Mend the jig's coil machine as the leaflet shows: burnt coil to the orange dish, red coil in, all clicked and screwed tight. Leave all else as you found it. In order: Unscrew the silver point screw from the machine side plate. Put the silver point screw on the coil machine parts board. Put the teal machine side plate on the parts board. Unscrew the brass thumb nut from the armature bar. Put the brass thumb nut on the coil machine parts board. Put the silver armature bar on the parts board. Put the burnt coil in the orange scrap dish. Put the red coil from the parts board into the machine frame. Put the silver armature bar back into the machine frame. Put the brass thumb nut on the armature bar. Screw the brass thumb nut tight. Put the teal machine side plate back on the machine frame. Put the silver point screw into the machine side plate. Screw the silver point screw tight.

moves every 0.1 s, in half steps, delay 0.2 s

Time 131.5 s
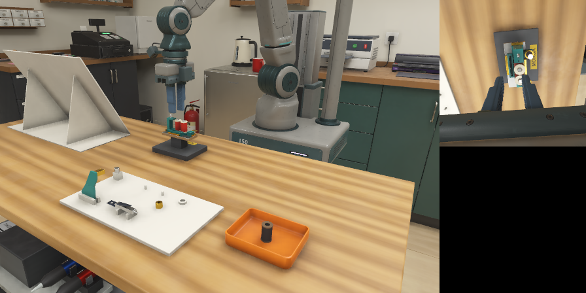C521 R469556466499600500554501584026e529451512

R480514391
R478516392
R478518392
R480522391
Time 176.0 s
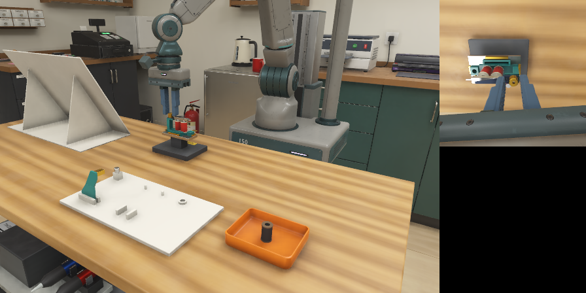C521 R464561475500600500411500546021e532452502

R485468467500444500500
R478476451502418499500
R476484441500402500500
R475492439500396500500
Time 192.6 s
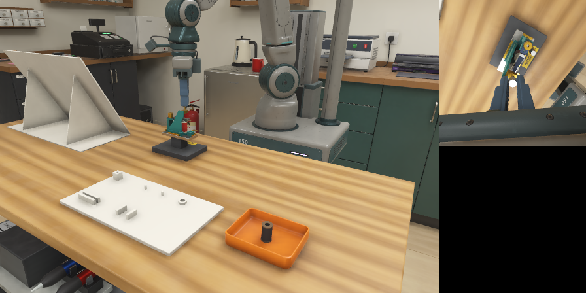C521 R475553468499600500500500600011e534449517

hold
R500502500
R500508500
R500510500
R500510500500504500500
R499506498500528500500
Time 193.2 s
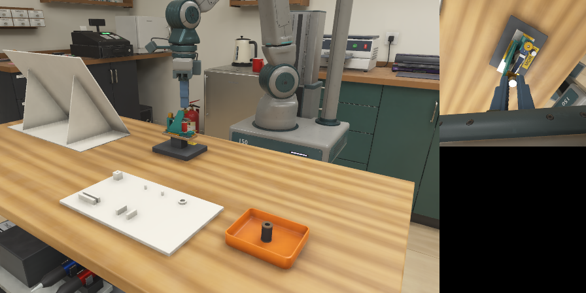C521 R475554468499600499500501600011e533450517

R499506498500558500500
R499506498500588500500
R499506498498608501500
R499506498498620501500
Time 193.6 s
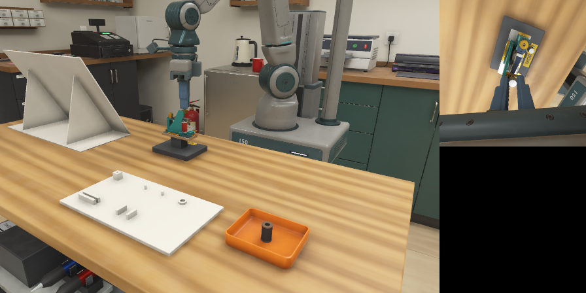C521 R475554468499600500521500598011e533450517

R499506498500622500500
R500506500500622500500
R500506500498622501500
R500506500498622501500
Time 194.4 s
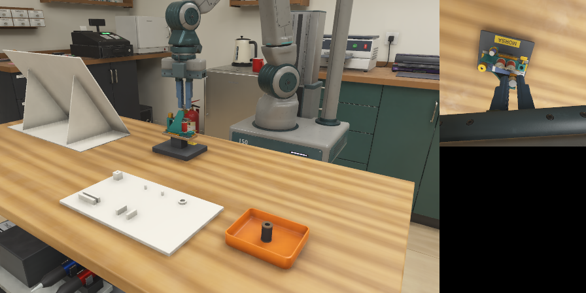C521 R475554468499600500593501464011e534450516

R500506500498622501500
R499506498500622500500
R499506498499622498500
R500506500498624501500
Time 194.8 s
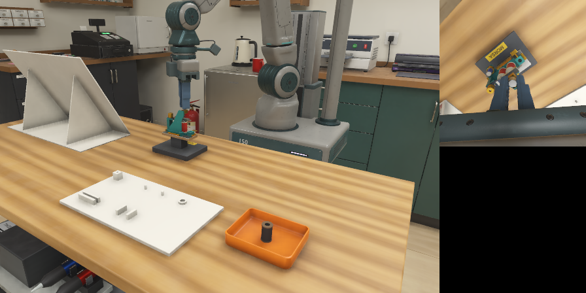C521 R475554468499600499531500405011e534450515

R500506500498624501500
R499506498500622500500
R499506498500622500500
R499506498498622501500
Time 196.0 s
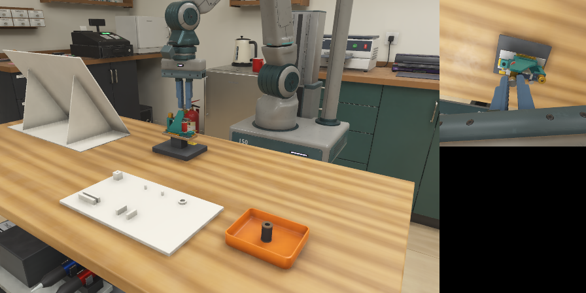C521 R475554468500600500403500526011e535450514

hold
hold
hold
hold
hold
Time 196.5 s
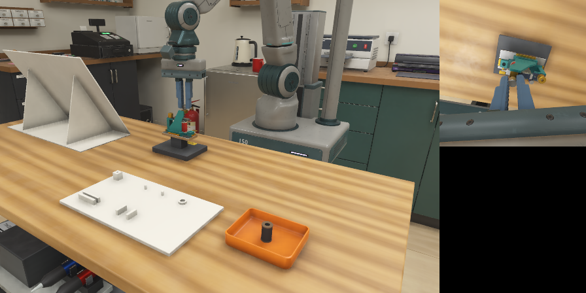C521 R475554468500600500404500526011e535450514

R500502500
hold
R500500500500472500500
R500500500500426500500e495498509
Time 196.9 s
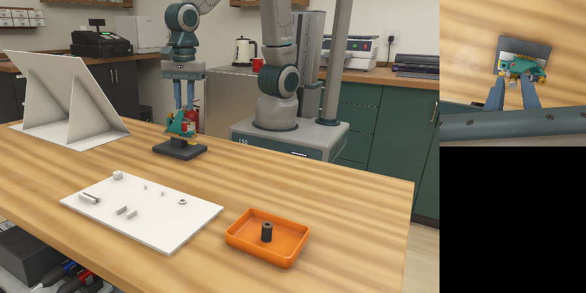C521 R475555467500600500404500526023e535450513

R500500500500394500500
R499500503500382500500
R502500499500380500500
R500500500500380500500
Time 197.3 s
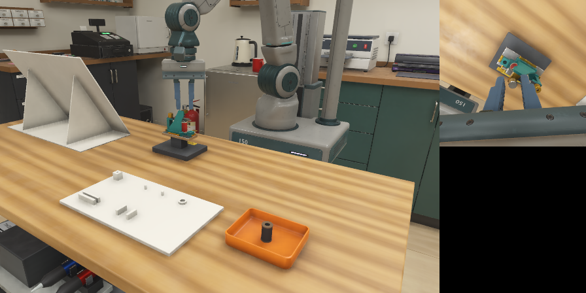C521 R475555468500600500402500481023e534450514

R500500500500378500500
R500500500500378500500
R500500500500380500500
R500500500500380500500
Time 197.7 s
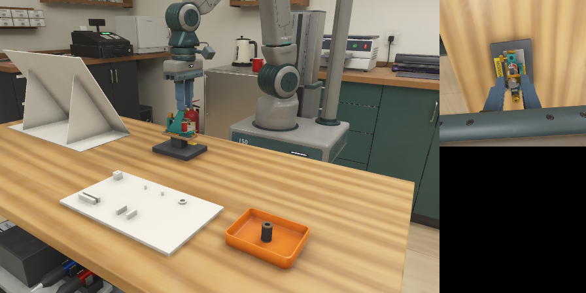C521 R475555468499600500453499412023e534450515

R500500500502380499500
R500500500502378499500
R500500500500378500500
R500500500500380500500
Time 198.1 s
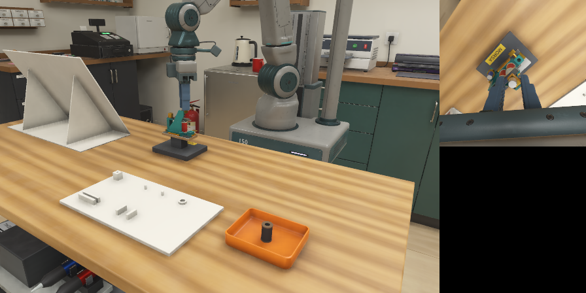C521 R475555468500600500539500408023e534450515

R500498500500380500500
R500500500500378500500
R501500502500378500500
R500500500501380502500
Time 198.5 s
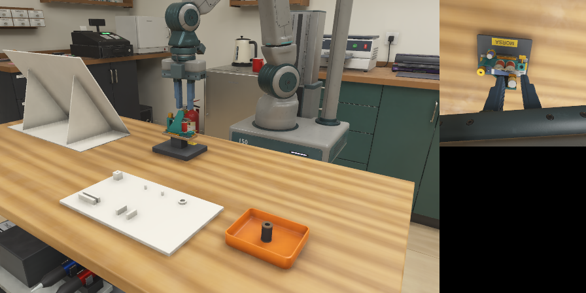C521 R475555467500600500596500473023e533450516

R500500500501380502500
R500500500500380500500
R500500500500408500477
R500500500500454500500
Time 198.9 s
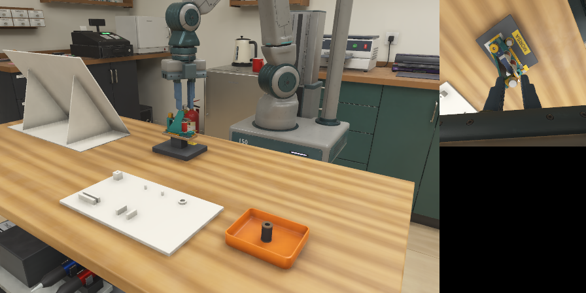C521 R475555467499600500581501558023e533450516

hold
hold
R500500500500528500500
R500500500500574500500
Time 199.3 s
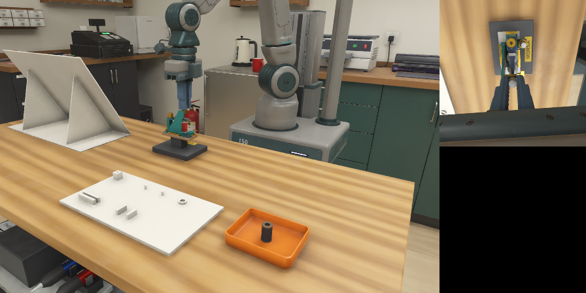C521 R475555468500600500550501587011e533450516

R500500500500606500500
R500500500500618500500
R500500500500620500500
R500500500500620500500
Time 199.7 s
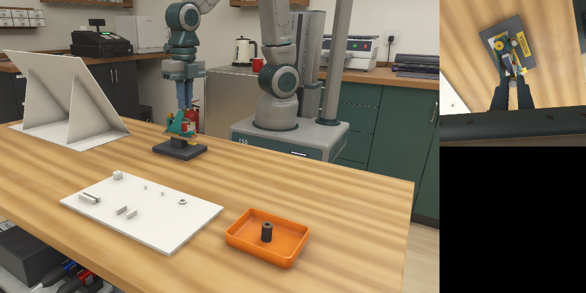C521 R475555468499600500583501556011e533450516

R500500500498620501500
R500500500498622501500
R500498500500622500500e498500505
R500498500500620500500
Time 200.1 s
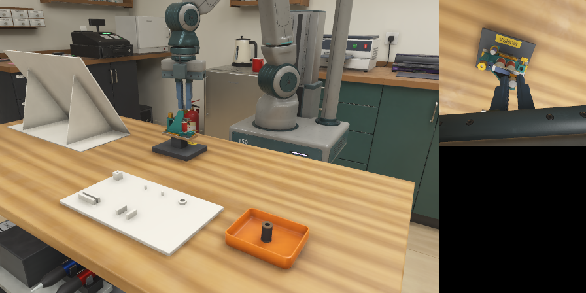C521 R475555468499600499592500460011e534450515

R500498500498620501500
R500498500500622500500
R500498500500622500500
R502498499500620500500
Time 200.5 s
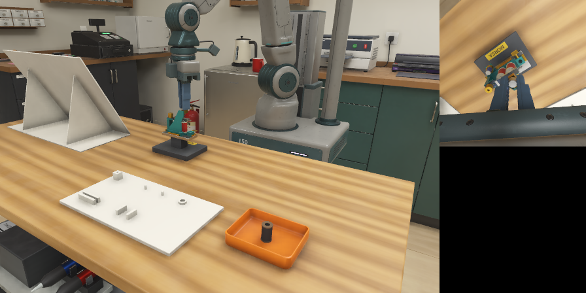C521 R475555468499600500537500407011e534450516

R502498499500620500500
R502498499500622500500
R502498499500622500500
R502498499498620501500
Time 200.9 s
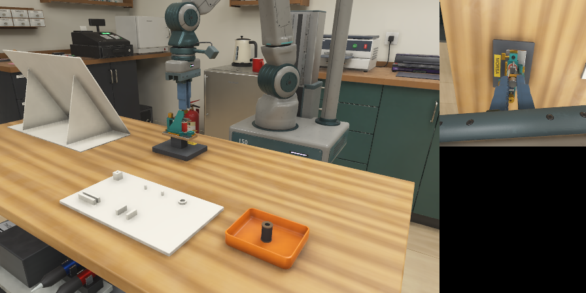C521 R475555468500600500451500413011e534450515

R500498500500620500500
R500498500500620500500
R499498498500594500500
R499498498500546500500
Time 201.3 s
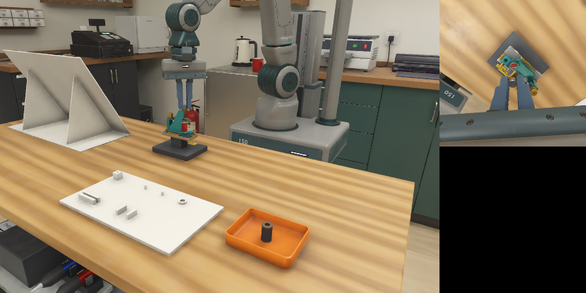C521 R475555468500600500400500495011e535450514

hold
hold
R499498498498498501512
hold
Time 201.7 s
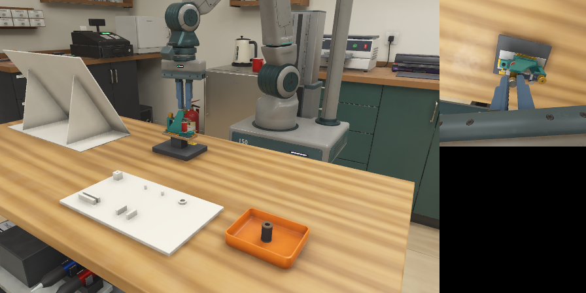C521 R475555468500600500404500526011e534450514

hold
R500500500500500500500
R501500502500492500500
R501500502500452500500
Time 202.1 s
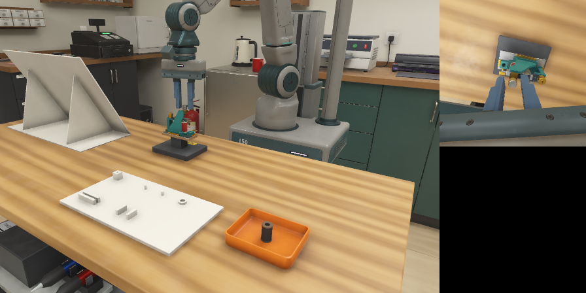C521 R475555467499600499403499526023e535450514

R500500500500408500500
R500500500502384499500
R500500500502380499500
R500500500500378500500
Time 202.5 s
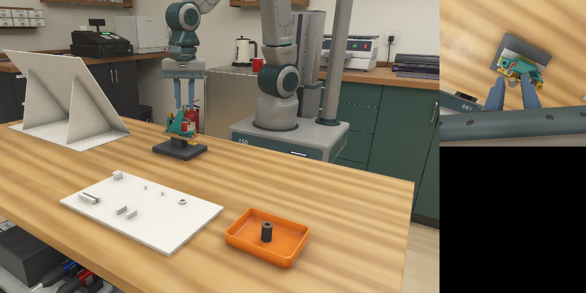C521 R475555468499600499400499492023e535450514

R500500500500378500500
R500500500500380500500
R500500500500380500500
R500500500500380500500
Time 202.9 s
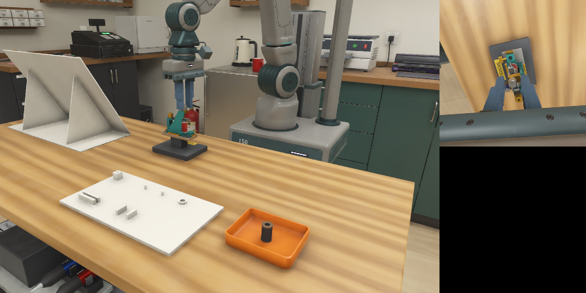C521 R475555468499600500453499412023e534450515

R500500500500380500500
R500500500500378500500
R500500500502378499500
R500500500503380501500
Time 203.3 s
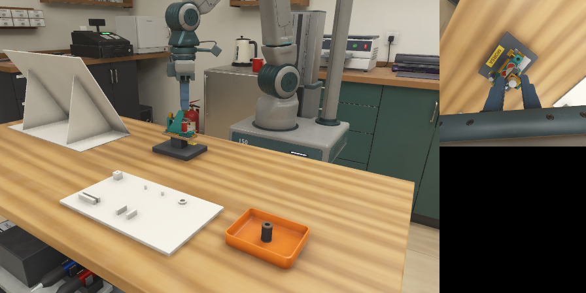C521 R475555468500600499529499404023e534450515

R500500500500380500500e495500509
R500500500500378500500
R499500503500378500500
R500500500500380500500
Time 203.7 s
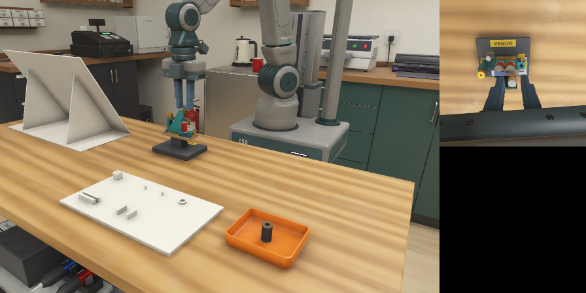C521 R476555467500600500593500463023e533450516

R500500500500380500500
R500500500500380500500
R500500500500388500477
R500500500501430502500
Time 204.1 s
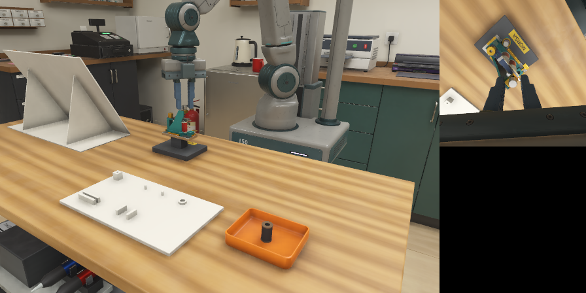C521 R475555468500600499587501549023e533450516

hold
R500500500500496500500
R500500500500508500500
R500500500500550500500
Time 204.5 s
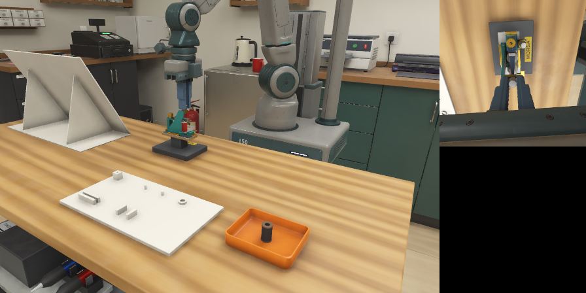C521 R475555468499600500550501586011e533450517

R500500500500594500500
R500500500500614500500
R500500500500618500500
R500500500500620500500
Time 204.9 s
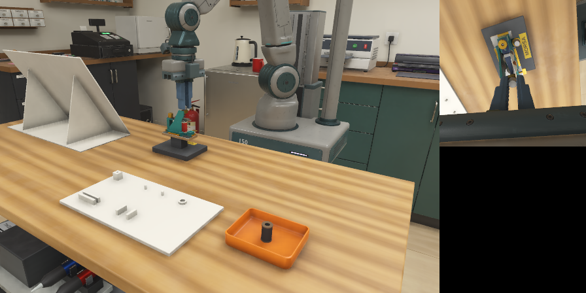C521 R475555468500600500577501564011e533450516

R500500500500622500500
R500500500500622500500
R500500500500620500500
R500500500500620500500
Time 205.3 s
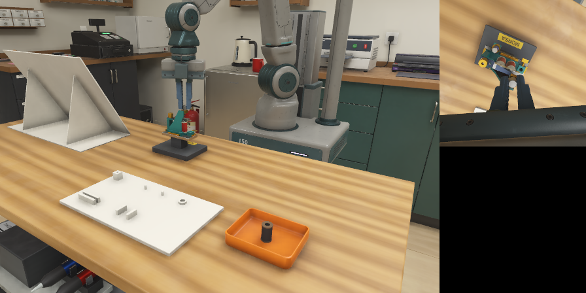C521 R475555468500600500598500481011e533450516

R500500500500622500500
R500500500498622501500
R500500500498620501500
R500500500500620500500
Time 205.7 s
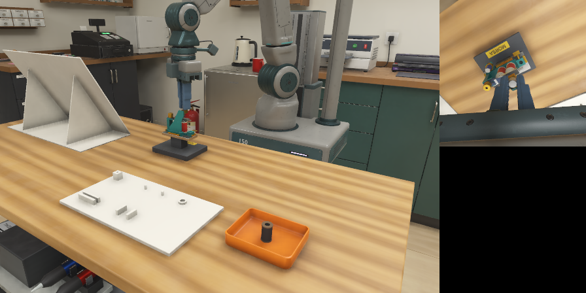C521 R475555468500600500536500407011e534450515

R500500500500622500500
R500500500500622500500
R500500500498620501500
R500498500498620501500
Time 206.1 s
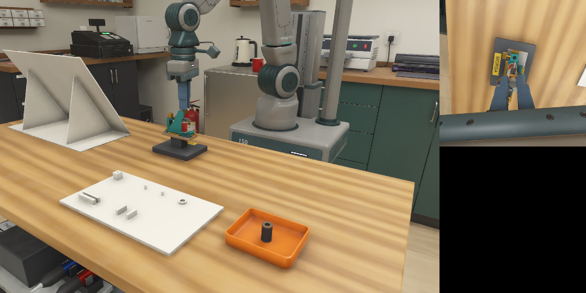C521 R475555468500600500460500408011e534450514

R500498500500622500500
R500498500500620500500
R500498500500610500500
R500498500500570500500
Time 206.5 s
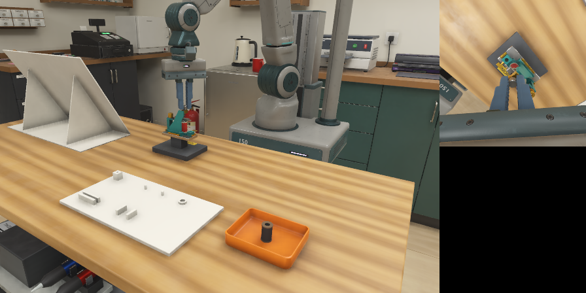C521 R475555468500600500404500473011e535450514

hold
hold
R500498500500500500500
hold
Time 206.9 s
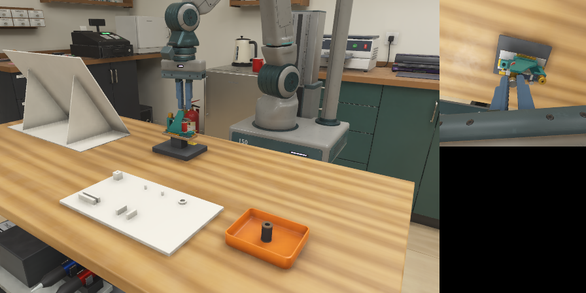C521 R475555468500600500403500526011e535450514

R500498500500500500512
hold
hold
hold
R500502500500492500500
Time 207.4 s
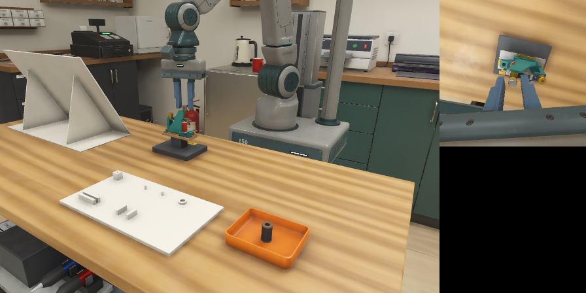C521 R475555468500600500403500526023e535450514

R500500500500452500500
R500500500500408500500
R500500500500386500500
R500500500500380500500e495500509
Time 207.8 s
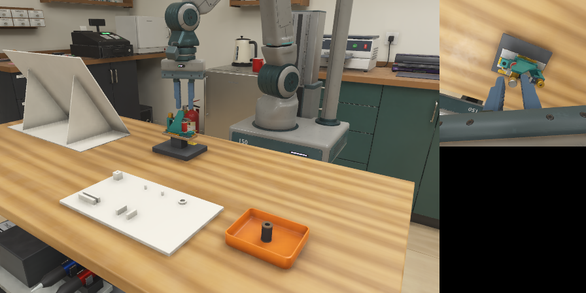C521 R475555468500600500400500502023e535450514

R500500500500378500500
R498500501500380500500
R501500497500380500500
R500500500500380500500
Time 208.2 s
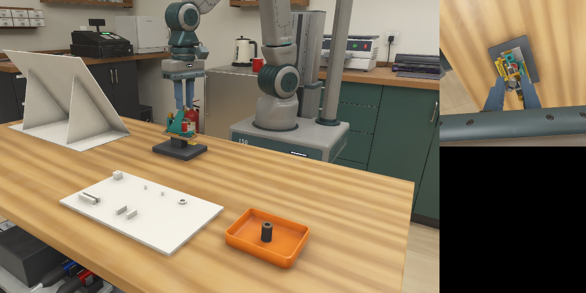C521 R475555468500600500435499424023e534450515

R501500502500378500500
R500500500500378500500
R500500500500380500500
R500500500500380500500
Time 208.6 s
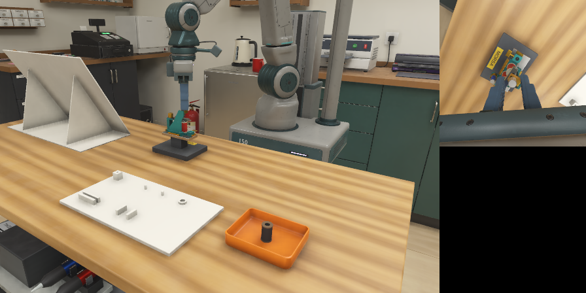C521 R475555468499600499518499402023e534450515

R500500500501378502500
R500500500501378502500
R500500500502380499500
R498500501502380499500
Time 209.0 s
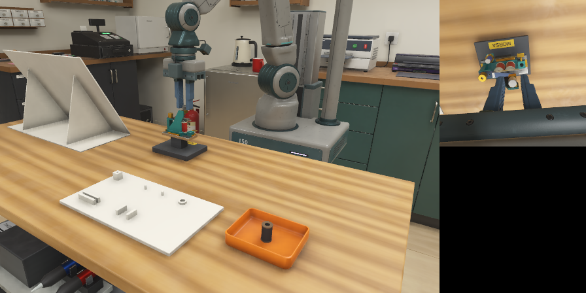C521 R475555467499600499588500453023e534450516

R500500500500378500500
R500500500500378500500
R500500500500380500500
R500500500500390500477
